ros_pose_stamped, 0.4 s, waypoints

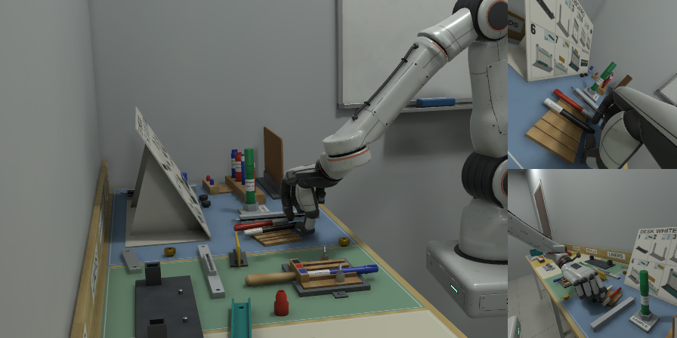R 505 -64 14, 9 -26 -96, 32 -91 28, 13, tips 24 42 154, 25 91 156, 9 62 106, -14 57 93, -30 55 84. Base. Camera 683 1458 483, -5 -98 -21, -100 6 -3
pose: {position: {x: 0.5049, y: -0.0641, z: 0.0140}, orientation: {x: 0.976, y: 0.164, z: 0.022, w: 0.138}}
gripper: {position: 0.0128}
thumb: {thumb_x: 0.0242, thumb_y: 0.0424, thumb_z: 0.1542}
index: {index_x: 0.0247, index_y: 0.0911, index_z: 0.1564}
middle: {middle_x: 0.0087, middle_y: 0.0618, middle_z: 0.1056}
ring: {ring_x: -0.0138, ring_y: 0.0571, ring_z: 0.0935}
little: {little_x: -0.0303, little_y: 0.0555, little_z: 0.0844}
base: {forward: 0.0000, left: 0.0000, turn_left: 0.000}

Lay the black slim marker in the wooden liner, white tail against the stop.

pose: {position: {x: 0.5048, y: -0.0642, z: 0.0033}, orientation: {x: 0.976, y: 0.165, z: 0.022, w: 0.138}}
gripper: {position: 0.0124}
thumb: {thumb_x: 0.0238, thumb_y: 0.0423, thumb_z: 0.1540}
index: {index_x: 0.0247, index_y: 0.0906, index_z: 0.1563}
middle: {middle_x: 0.0086, middle_y: 0.0613, middle_z: 0.1054}
ring: {ring_x: -0.0139, ring_y: 0.0578, ring_z: 0.0929}
little: {little_x: -0.0296, little_y: 0.0557, little_z: 0.0838}
base: {forward: 0.0000, left: -0.0001, turn_left: 0.000}
